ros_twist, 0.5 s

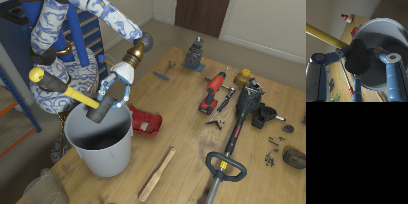R 428 254 340, 57 -67 -48, -32 36 -88, 50, tips 0 -32 146, 28 17 146, -29 18 146. Camera 924 291 850, -65 18 -74, 24 97 3

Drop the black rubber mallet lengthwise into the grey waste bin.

twist: {linear: {x: 0.000, y: -0.001, z: -0.033}, angular: {x: -0.04, y: -0.04, z: 0.00}}
gripper: {position: 0.035}
thumb: {thumb_x: 0.000, thumb_y: 0.000, thumb_z: 0.000}
index: {index_x: 0.000, index_y: 0.000, index_z: 0.000}
middle: {middle_x: 0.000, middle_y: 0.000, middle_z: 0.000}
